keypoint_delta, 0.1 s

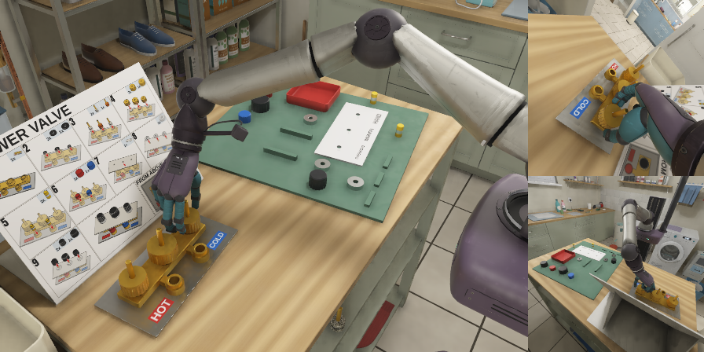R -157 659 664, 0 100 1, -36 1 -93, 56, tips 15 11 124, 24 82 125, 6 82 126, -10 40 66, -21 40 59. Base. Camera 1577, 0 64 77, 100 0 0

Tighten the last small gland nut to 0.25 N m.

R500501502474500499530499498t500500500i500501500m500500500r500500500l500500499 B500500500
